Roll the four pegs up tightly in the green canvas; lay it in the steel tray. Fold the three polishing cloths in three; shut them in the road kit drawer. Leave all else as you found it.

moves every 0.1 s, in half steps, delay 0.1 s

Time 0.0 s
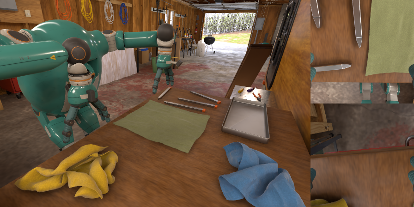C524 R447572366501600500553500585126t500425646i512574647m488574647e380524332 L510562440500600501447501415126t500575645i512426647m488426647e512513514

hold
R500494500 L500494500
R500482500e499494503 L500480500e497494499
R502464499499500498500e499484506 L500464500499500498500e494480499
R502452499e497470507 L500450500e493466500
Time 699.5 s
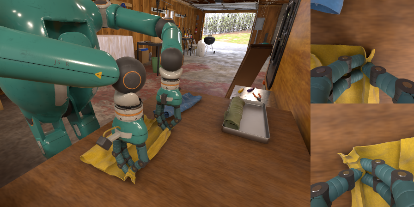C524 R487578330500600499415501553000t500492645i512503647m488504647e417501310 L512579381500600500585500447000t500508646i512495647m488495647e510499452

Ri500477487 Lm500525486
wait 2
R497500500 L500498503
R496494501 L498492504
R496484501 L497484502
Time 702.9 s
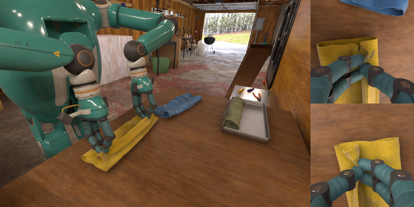C524 R467573342520597487418524552000t500494645i512502647m488504647e401498301 L493575391521597487582476448000t500505645i512495647m488495647e513496462

hold
Rt500527483i500478487m500477487 Lt500472482i500522488m500524487
Rt500519488i500486491m500486491 Lt500481488i500514492m500516491
R499500498501500502500t500501497i500503498m500502498 Lt500499496i500499497m500500497
Rt500489501i500514500m500513500 L500500500501500502500t500513500i500488500m500489500
R502500499501500502500t500486501i500516500m500514500 Lt500515501i500486500m500487500
R500500500501500502500t500487502i500514501m500513501 L500498500502500503500t500514502i500488501m500487501
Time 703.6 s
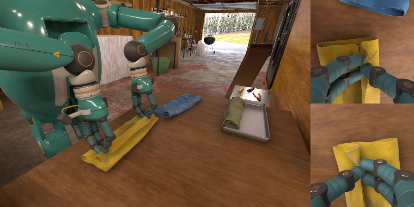C524 R467573342519597488418523552000t500492644i512507646m488507646e401498301 L493575392520597488582477448000t500507644i512492645m488492646e513496463

R500500500502500503500t500495501i500506501m500506501 Lt500506501i500495501m500494501
R500498500502500503500t500496500i500504500m500504500 L500498500502500503500t500504500i500496500m500496500
R503492500505500506500t500496500i500504500m500505500 L502492499505500506500t500504500i500495500m500496500
R504484499507500512500i500504500m500504500 L502484496507500512500i500496500e501482494
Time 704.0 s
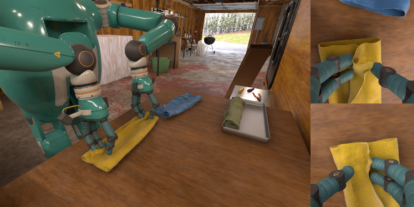C524 R467573342517598489417521553022t500480646i512519647m488519647e401497301 L493574392518598489583479448023t500521646i512481647m488481647e513496462

R506480498509500516500 L504480495509500516500
R507478500511500517500t500497500i500503500m500503500 L504480495511500517500t500503500i500497500m500497500
R508482501512500519500 L501482492512500519500m500497500
R511486504512500519500i500502500 L500486490512500519500
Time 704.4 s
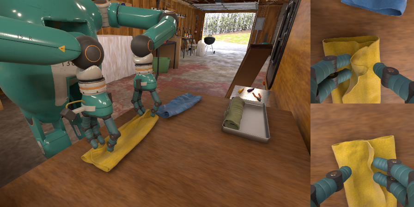C524 R467570341509599495416510553029t500476646i512523647m488523647e404495302 L493571391509599495584489447029t500524646i512477646m488478647e513493461

R512490506512500519500 L500490490512500519500
R512492506512500519500 L501492489512500519500
R513492507511500517500 L500492487512500519500
R513494507509500516500 L497494487511500517500
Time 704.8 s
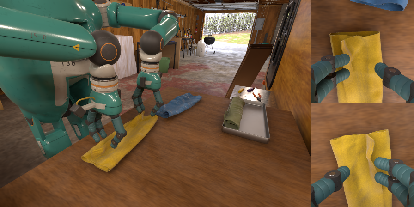C524 R469567343494600504416493554034t500474646i512525647m488525647e410495304 L493568389495600504584506447034t500526646i512475646m488475647e512493457

R510496507508500514500 L497496490507500512500
R506498505507500510500 L500498493506500508500
R505498504
L499500498501500502500
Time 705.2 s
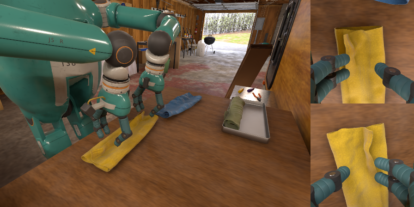C524 R472566345483598511417480553034t500474646i512525647m488525647e415496308 L493567387484598510583519448034t500526646i512475646m488475647e511494452

R500500500 L500500500
hold
hold
hold
R495504496495500494500t500502500i500498500m500498500 L500504507495500494500t500498500i500501500m500502500
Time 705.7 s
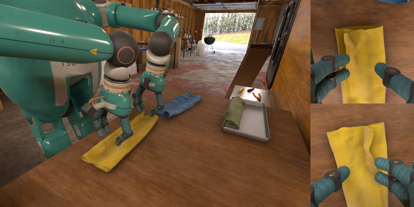C524 R472565345482598512417479552034t500474646i512525647m488525647e415496308 L493567386482598512583521448034t500526646i512475646m488475647e511494452

R490508490490500487500t500509497i500493498m500494498 L503508513492500486500t500491497i500507498m500508498
R487512487488500481500t500503499i500498499m500498499 L503514518488500481500t500497499i500502499m500503499
R487514487488500481500t500509497i500493498m500493498 L503516518487500480500t500490497i500508498m500508498
R489516489491500484500t500500501i500500501m500500501 L502518516491500484500t500500501i500500501m500500501
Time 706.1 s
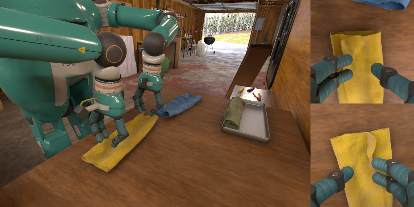C524 R470568342493600505416491553025t500479644i512521645m488521645e411495305 L494569389493600505584508447025t500521644i512479645m488480646e512493456

R491516492493500488500t500505499i500496500m500497500 L501518512494500489500t500495499i500504500m500505499
R493520498t500495502i500503501m500503501 L500518507496500495500t500506502i500497501m500496501
R496520498i500503501m500502501 L500520503
R497524500 L500524503i500497501
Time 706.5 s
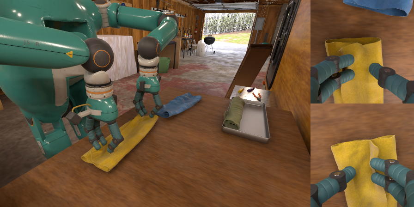C524 R469571341500600501416500554022t500481644i512519646m488520646e406496303 L494573391500600500584500446022t500520644i512480646m488481646e513494460

R496524501 L500522503
R496520501 L498518501
R498514501 L500514500
R500510500
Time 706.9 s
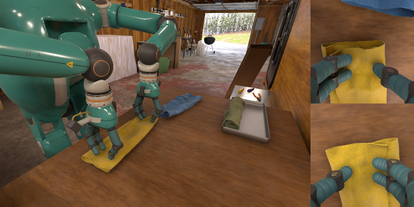C524 R468576341500600501416499554027t500478645i512522647m488522647e406499303 L494577392500600501584501446028t500523645i512478646m488478646e513497460

R500504500
hold
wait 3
R500502500 L500502500
R500504500
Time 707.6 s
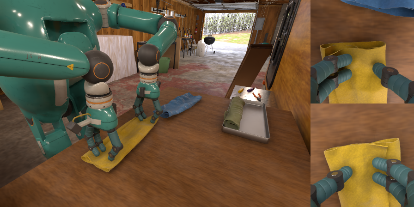C524 R468577341500600501416499554027t500478645i512522647m488522647e406500303 L494578392500600501584501446028t500523645i512478646m488478646e512497460

R500504500 L498502501
R500504500 L500502500
R500504500 L500502500
R498504501 L498502501
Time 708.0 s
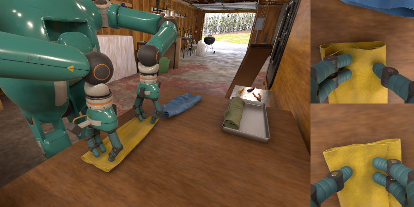C524 R468578341500600501416499554027t500478645i512522647m488522647e406500303 L494578392500600501584501446028t500523645i512478646m488478646e512498460

R495504504t500499500 L497502502
R489504506 L494502505
R484504509 L488502507
R479502511m500501500 L484502509
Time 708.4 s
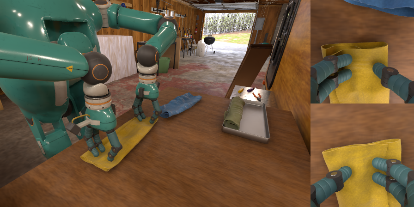C524 R467578342500600501416500554028t500476645i512521646m488521646e405500303 L493579393500600501584501446028t500523645i512478646m488478646e512498460

R474502515 L481502512
R471502518 L480502513
R468502517i500501500 L475502514
R468502517 L475502514
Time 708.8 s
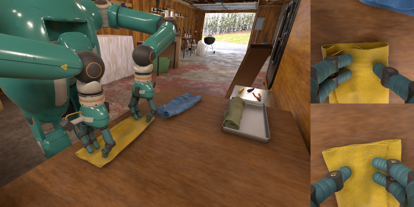C524 R461578345500600500416500554028t500476645i512521646m488522646e403500302 L488579395500600500584500446028t500523645i512479646m488478646e513498461

R469502519 L477502513
R472502516 L481502512t500499500i500498500
R475502514t500501500i500501500m500502500 L483502511i500498501
R480502510 L486502508500500500500
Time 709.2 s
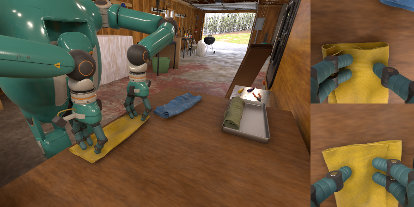C524 R455578349500600500416500554028t500476645i512522646m488522646e401501301 L484579398500600500584500446028t500523645i512479646m488478646e513499462

R488502507t500501501m500502501 L491502504i500497501
R492502503i500501501m500501501 L495502504t500500501
L498502501
Rt500501500 Li500497501
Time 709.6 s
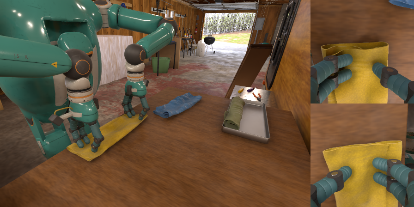C524 R453578350500600500416500554029t500477646i512522646m488523647e400501301 L482579399500600501584500446027t500523646i512479646m488478646e513499463

hold
Ri500501500
R497496500 L500494500
R497482500m500499500 L500480500t500500499
R500466500t500501499 L502464499
R502456499t500500499i500499500 L502456499i500501499
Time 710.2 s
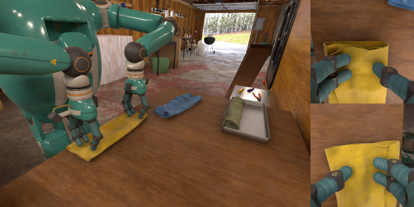C524 R453575350500600501416500554028t500477646i512523647m488523647e399500301 L482576399500600500584500446028t500523646i512476647m488478646e513498463

R503454498t500499500 L503456498
R508454494 L510454493
R513456490 L516456491i500501500
R516458488498500501500 L519458488
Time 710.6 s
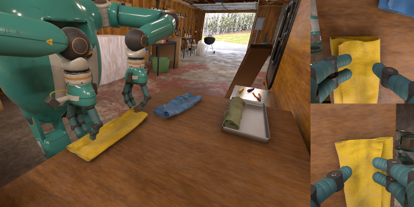C524 R454566349500600500416500554028t500477646i512522647m488522647e399494300 L483567398500600500584500446028t500523645i512478646m488478646e514492464

R514462489 L518464491
R511470491 L516470491
R508482494 L511482494
hold
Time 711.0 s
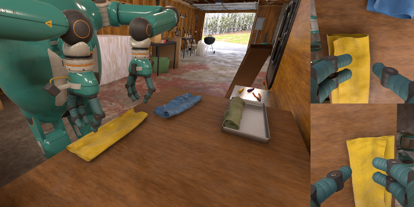C524 R456558347499600500416500554028t500477646i512522647m488522647e400490300 L487559396500600500584500446028t500523645i512478646m488478646e514487464

L502498499
hold
L500500500
B504500500
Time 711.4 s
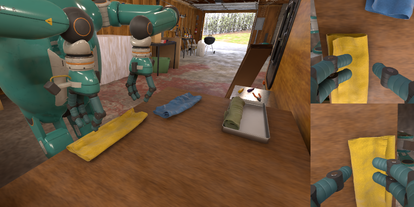C524 R457557347499600500416500554028t500477646i512522647m488522647e400489300 L487558396500600500584500446028t500523645i512478646m488478646e514487464

B517500500
B533500500
L508506494498500501500 B545500500
L508506494 B548500500
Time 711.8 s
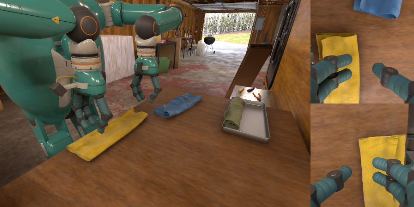C524 R462557344500600499416500554028t500477646i512522647m488522647e406489296 L492557393501600500584500446028t500523645i512478646m488478646e520487460

B542500500
B530500500
B512500500
hold
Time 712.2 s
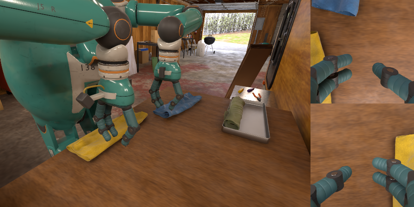C524 R479557333499600500416499554028t500477646i512522647m488522647e421489286 L509558382500600500584500446028t500523645i512478646m488478646e535487451

hold
hold
hold
hold
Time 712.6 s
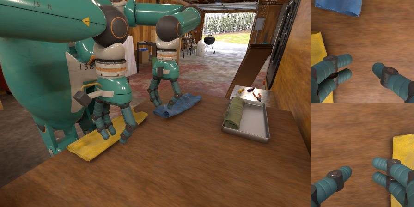C524 R478557334500600500416500554028t500477646i512522647m488522647e421489287 L508558383500600499584500446028t500523645i512478646m488478646e535487451

hold
hold
hold
hold
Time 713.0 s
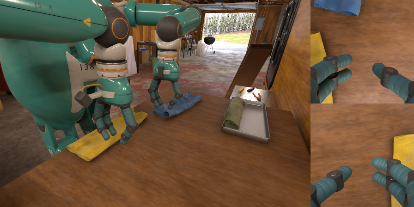C524 R478557334499600500416500554028t500477646i512522647m488522647e421489286 L508558382500600499584500446028t500523645i512478646m488478646e536487451

E499498
E490482
E475455
E462431
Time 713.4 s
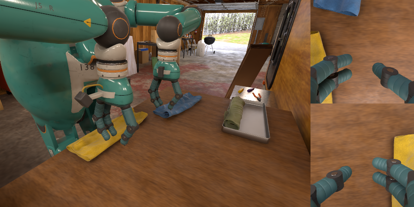C524 R478557334499600500416500554028t500477646i512522647m488522647e421489286 L509558382500600499584500446028t500523645i512478646m488478646e536487451

E458424
E466440
hold
hold
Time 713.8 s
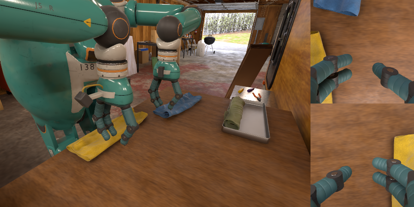C524 R478557334499600500416500554028t500477646i512522647m488522647e421489286 L509558382500600499584500446028t500523645i512478646m488478646e536487451

hold
hold
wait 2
R501500498 L501500498t500502500i500499500m500499500
R505496491t500492500i500509500m500509500 L502498491t500510500i500490500m500490500
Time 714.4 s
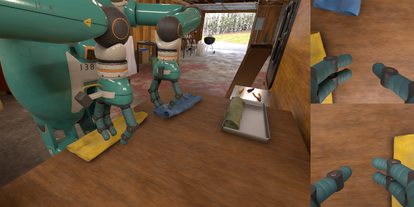C524 R478557334499600500416500554028t500477646i512522647m488522647e421489286 L509558382500600499584500446028t500523645i512478646m488478646e536487451

R510492485498500499500t500483500i500517500m500517500 L506494481498500499500t500518500i500482500m500482500
R515488476498500496500t500476500i500524500m500524500 L509492471498500496500t500523500i500476500m500476500
R521486470497500495500 L512492465498500496500
R524484463497500495500m500511499 L514490457497500495500
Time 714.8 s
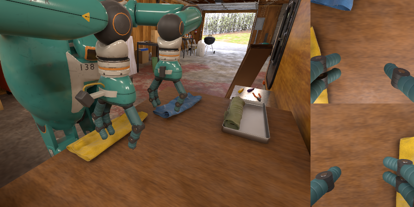C524 R481555330501600499416502553066t500458646i512541647m488541647e421488286 L510557378502600499584498446067t500543645i512459647m488459647e535487448

R527482460497500495500 L515488452497500495500
R530480457497500495500 L518488449497500495500
R534478452497500495500 L519486445495500493500
R535478451495500493500 L520486443495500493500
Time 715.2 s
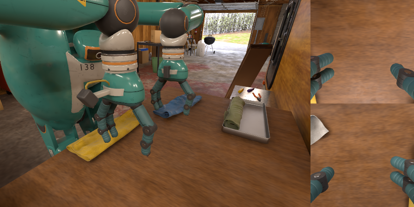C524 R487551321505600497416506553079t500451646i512547647m488547647e420486286 L514554367505600496584493447079t500549645i512452647m488452646e533486440

R535476451495500493500 L520486440495500493500
R533478449495500493500 L520486440495500493500
R533478449495500493500 L519486442495500493500
R534478452495500493500 L520486443495500493500
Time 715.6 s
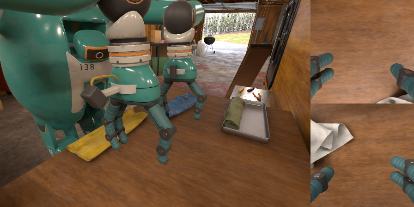C524 R495546310510599494416512553079t500451646i512547647m488548646e420484286 L519551354510599493584488447079t500549645i512452647m488452646e530485431

R534478455495500493500 L519486445495500493500
R530480457495500493500 L518488449497500495500
R527482460497500495500 L515488452497500495500
R525484466497500495500 L513490458497500495500
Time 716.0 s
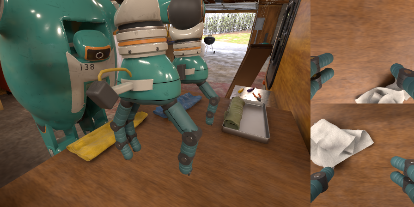C524 R502541300514599491417517553079t500451646i512547647m488548646e421483286 L523548342514599491583483447079t500549645i512452647m488452646e525484422

R519486472e506488502 L512492465497500495500
R516488479498500496500 L510494474
R512492484 L507496482
R506496490 L504498490498500499500
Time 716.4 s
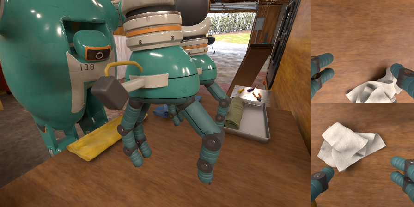C524 R506538294517598490417520552079t500451646i512547647m488548646e422481287 L525547336517598490583480447079t500549645i512452647m488452646e521483416

hold
hold
hold
hold
R500508500t500505500i500496500m500496500 L497500503t500495500i500504500m500505500
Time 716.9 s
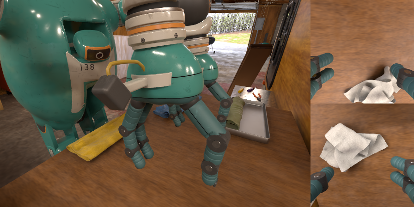C524 R507538293518598489417520552079t500451646i512547647m488548646e422481287 L526547334518598489583479448079t500549645i512452647m488452646e521483415

R501514498498500499500t500513500i500489500m500488500 L493500508500498503500t500487500i500512500m500512500
R503522497i500489500m500488500 L492502512500496503500i500512500m500512500
R503524497t500510500i500488500m500488500 L490502515500494503500t500498500i500501500m500501500
R503528497498500499500t500503499i500497499m500497500 L487504515502494504500t500492499i500506499m500507499
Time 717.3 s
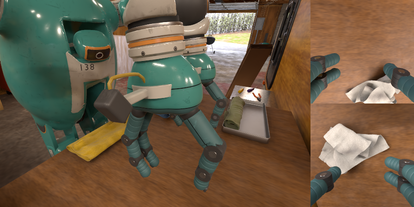C524 R507541293518598489417521552058t500463646i512538647m488537647e422482287 L524547336517598489584480449058t500538645i512462647m488462646e522483416

R503530497t500513497i500489498m500490498 L486504517502494504500t500497500i500504500m500504500
R501534496t500503500i500498500m500498500 L487502518502494504500t500496500i500505500m500505500
R502534494500500497500t500512498i500490499m500490499 L487502521502492504500t500493499i500506500m500505500
R503536497t500497501i500501501m500500501 L486504519502492504500t500483496i500512498m500512498
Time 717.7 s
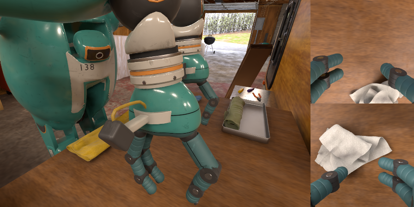C524 R507547292518598488418522552042t500471644i512530646m488530646e423486287 L521547339515599491586483453052t500534645i512465646m488466646e523484418

R501538498498500499500 L484504521502492504500t500501500i500501500m500500501
R503536497 L487504521502492504500i500497501m500497501
R501534498 L487504521502492507500t500510502
R501532498m500501500 L489504519502492507500
